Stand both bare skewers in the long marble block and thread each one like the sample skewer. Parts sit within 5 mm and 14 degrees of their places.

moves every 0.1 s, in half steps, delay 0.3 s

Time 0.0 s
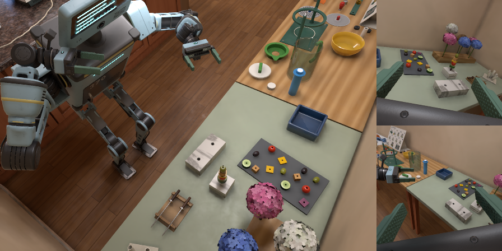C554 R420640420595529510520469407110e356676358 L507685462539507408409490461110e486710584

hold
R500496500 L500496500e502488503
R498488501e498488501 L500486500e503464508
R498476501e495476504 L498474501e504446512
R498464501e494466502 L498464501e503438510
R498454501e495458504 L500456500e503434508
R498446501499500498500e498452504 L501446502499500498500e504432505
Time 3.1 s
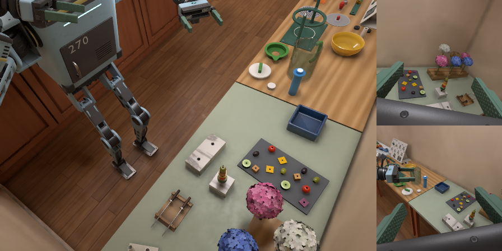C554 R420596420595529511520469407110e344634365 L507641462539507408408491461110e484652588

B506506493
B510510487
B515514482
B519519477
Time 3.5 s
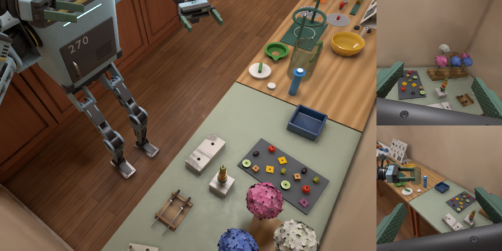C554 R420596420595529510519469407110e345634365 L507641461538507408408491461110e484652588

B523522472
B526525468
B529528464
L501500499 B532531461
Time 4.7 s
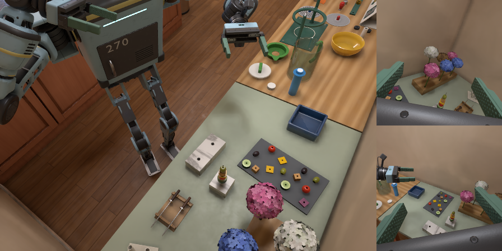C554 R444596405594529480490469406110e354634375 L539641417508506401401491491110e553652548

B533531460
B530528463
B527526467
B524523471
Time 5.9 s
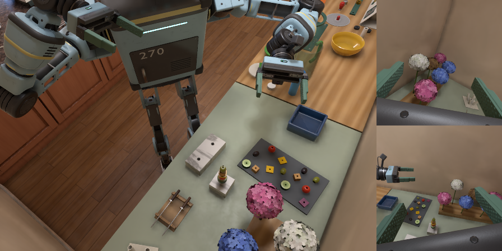C554 R459596386585529456465469412110e365634382 L554641373481506402402491518110e604652491

hold
hold
E505508
E519530
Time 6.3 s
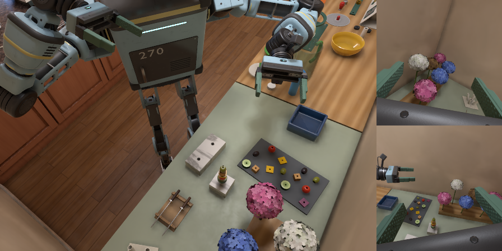C554 R458596387585529456465469412110e365634382 L554640373481506402402491518110e604652491

E535554
E542566
E535555
hold
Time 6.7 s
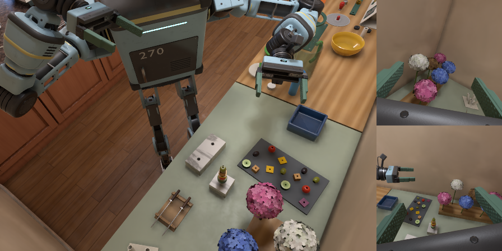C554 R459596387585529456465469412110e365634382 L554640373481506402402491518110e605652491

hold
hold
hold
hold
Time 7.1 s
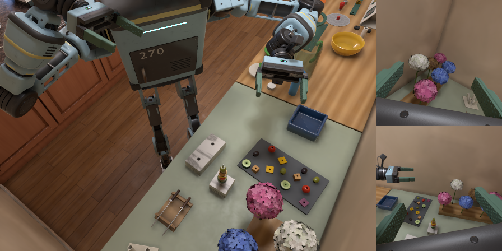C554 R459596386585529456465469412110e365634382 L554641373481506402402491518110e605652491

hold
R500502500502500501460
R498510492505504503460
R499520483512510507460
R497534475519516511460
R496542472522520513460
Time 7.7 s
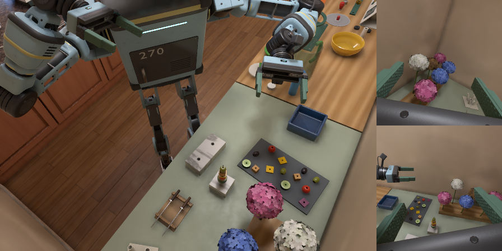C554 R459596386585530456465469411101e365634382 L554640373481506402402491518110e605652491

R495546469524522514463
R496548467527522514500
R496552467528522512500
R498552468526524511500
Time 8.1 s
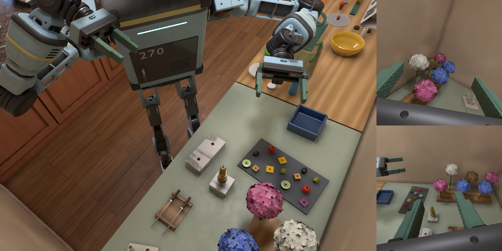C554 R458604381576543451456479413043e366633381 L554641373481506402402491518110e605652491

R497554470526524511500
R499556471526524511500
R499558471527524509500
R500558472528524508500
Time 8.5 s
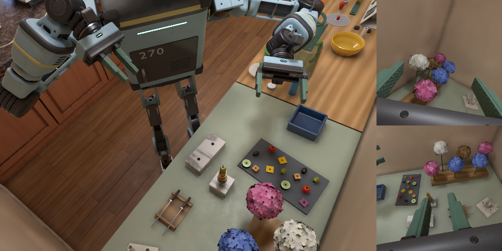C554 R457615373563560450443492419028e368633380 L554641373481506402402491518110e605652491

R502562473528524508500e500500500
R502564473527524505500e496498502
R502562473526526504500e501512498
R505568475527526502500
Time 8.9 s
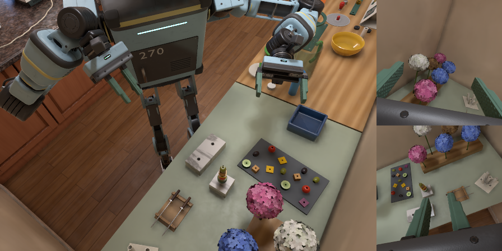C554 R457628367549574454429504430028e371635379 L554641373481506402402491518110e605652491

R509568477526526499500
R509570477526526499500
R509570477526526499500
R509572477523526500500
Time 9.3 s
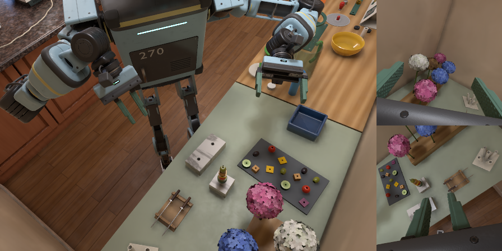C554 R458642361539584462417515447028e372637379 L554640373481506402402491518110e605652491

R507574476523528500500
R508576479525528501500
R508576479525526501500
R507574476525526501500
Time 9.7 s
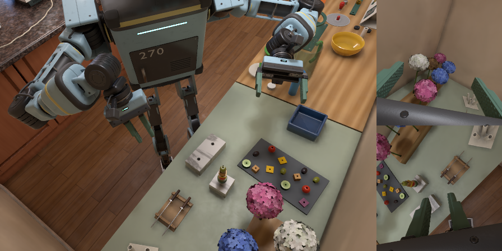C554 R460658356533590472408524469028e375645378 L554640373481506402402491518110e605652491

R507574476525528501500
R507576476524528503500
R507578476523528504500
R507578476523528504500
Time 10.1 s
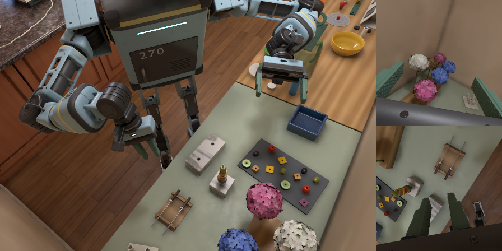C554 R462674351528595484404527494028e378652378 L554640373481506402402491518110e605652491

R504578477525526505500
R504578477525526505500
R504578477525528505500
R504578477524528507500
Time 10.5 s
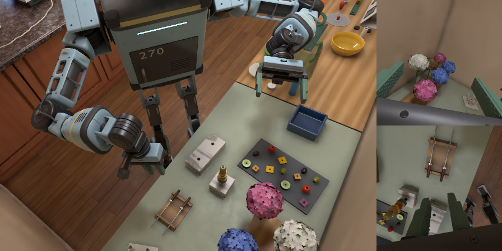C554 R464691345523597497405523519028e384659379 L554640373481506402402491518110e605652491

R505578475522526506500
R507574476522524506500
R504564481519522507500
R502550485516518505500
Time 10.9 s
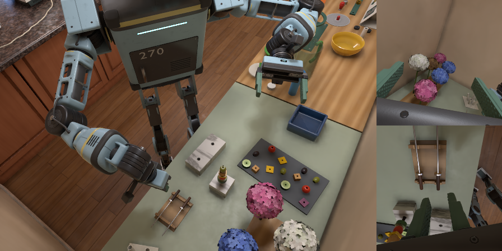C554 R465709340519598511410513542028e392664379 L554640373481506402402491518110e605652491

R502534489510512503500
R501520494505508503500
R500510496502504501500
hold
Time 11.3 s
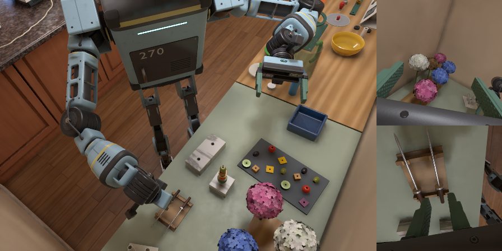C554 R466722336518596523417502556028e402667380 L554640373481506402402491518110e605652491

R500500500
hold
R500502500
R499518502
R499534502
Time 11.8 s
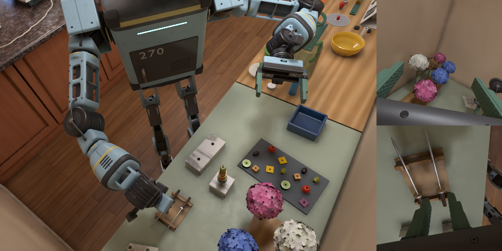C554 R466723335518596524418501558028e405667380 L554640373481506402402491518110e605652491

R499546502
R501548503
R500542504
R501532503
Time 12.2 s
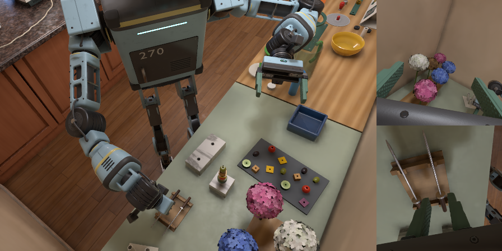C554 R466728335518596524418501558028e406669380 L554641373481506402402491518110e605652491

R502522501
R500518500
hold
hold
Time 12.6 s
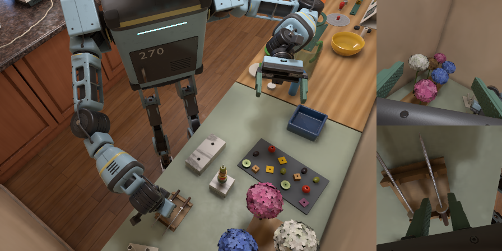C554 R466737336518596524419501558028e408672382 L554640373481506402402491518110e605652491

hold
R500500500498500499472
hold
hold
hold
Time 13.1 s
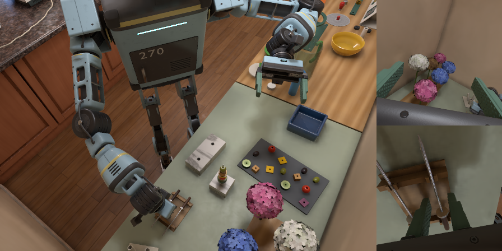C554 R466739336518596523419501558028e409672382 L554640373481506402402491518110e605652491

hold
hold
hold
hold
